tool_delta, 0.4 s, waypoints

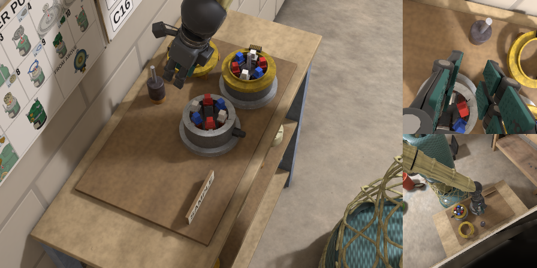R -97 935 821, -29 94 18, 52 0 85, 30. Camera 1105, -4 82 57, 100 5 0

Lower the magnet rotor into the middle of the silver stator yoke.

R569508524497501507500
